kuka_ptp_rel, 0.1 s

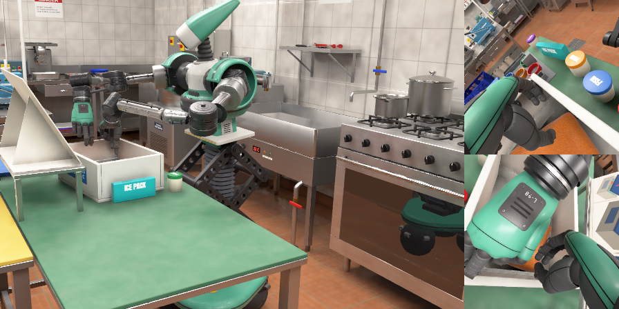R joints 89 22 -77 77 89 -76 -22, 545 1 143, -6 -23 -97, 25 94 -24, 6, tips 20 48 117, 24 69 126, 7 69 126, -10 40 66, -21 39 59. L joints 75 38 -70 96 106 -72 -56, 451 28 108, -3 -7 -100, 26 96 -8, 50, tips 15 -15 124, 23 -79 125, 6 -81 125, -10 -40 66, -21 -39 60. Torso joints 236. Base. Camera 1093 1771 548, -54 -80 -24, -83 55 3

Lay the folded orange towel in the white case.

R: PTP_REL {A1 0.04, A2 -0.04, A3 -0.02, A4 0.08, A5 -0.04, A6 -0.01, A7 0.12}
R: GRIP(25.0)
R: SET_thumb({thumb_x -2.1, thumb_y -6.3, thumb_z 1.5})
L: PTP_REL {A1 -0.03, A2 0.14, A3 0.04, A4 0.15, A5 0.03, A6 0.02, A7 -0.01}
L: GRIP(55.1)
